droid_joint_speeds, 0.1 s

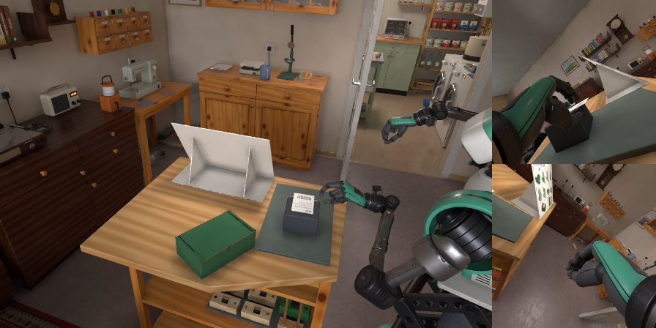R joints 68 102 -47 128 91 -47 16, 457 -332 214, 24 8 -97, 93 27 26, 0, tips 15 41 124, 24 50 125, 6 50 124, -10 41 60, -22 41 54. L joints 34 15 -65 112 -67 -102 72, 493 62 95, 73 44 -53, -45 -28 -85, 26, tips 15 -26 124, 24 -68 126, 6 -67 125, -10 -40 66, -21 -39 59. Torso joints 231. Base. Camera 28 997 791, 59 -63 -49, -72 -70 3

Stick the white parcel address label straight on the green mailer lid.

[0.00, -0.01, 0.01, -0.01, 0.01, -0.01, -0.01, 1.00, 0.000, 0.000, 0.000, 0.000, 0.000, 0.000, 0.000, 0.000, 0.000, 0.000, 0.000, 0.000, 0.000, 0.000, 0.000, -0.13, -0.04, 0.16, -0.07, -0.08, 0.19, 0.03, 0.73, 0.000, 0.000, 0.000, 0.000, 0.000, 0.000, 0.000, 0.000, 0.000, 0.000, 0.000, 0.000, 0.000, 0.000, 0.000, -0.004, 0.000, 0.000, 0.00]
